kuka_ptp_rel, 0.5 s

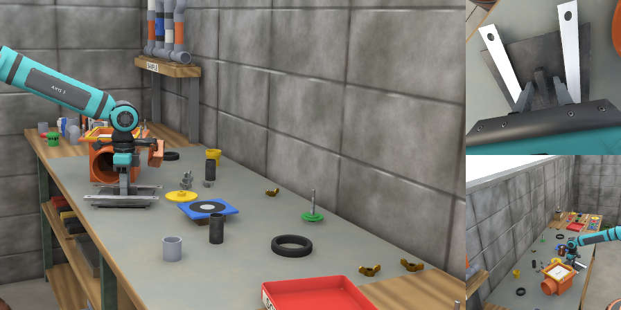R joints -12 1 115 0 64 16, 620 122 31, 0 0 -100, 7 100 0, 40. Camera 780 -1529 547, 9 97 -24, 100 -9 2

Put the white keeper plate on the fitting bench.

PTP_REL {A1 -0.95, A2 -2.45, A3 -7.65, A4 -0.02, A5 10.24, A6 16.65}
